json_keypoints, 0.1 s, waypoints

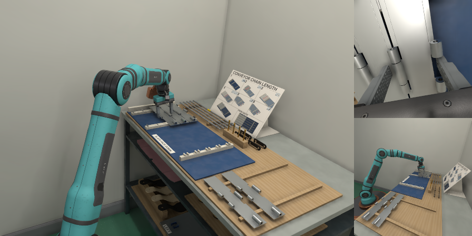R 438 766 44, 13 6 -99, -91 -39 -15, 72. Camera 266 -774 705, 14 90 -40, 99 -13 7
{"arm": {"points": [422.2, 758.6, 162.5, 480.2, 783.5, 50.5, 396.5, 747.9, 37.0]}}

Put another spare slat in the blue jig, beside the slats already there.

{"arm": {"points": [423.7, 751.8, 231.4, 482.3, 777.2, 119.8, 398.7, 741.6, 105.7]}}
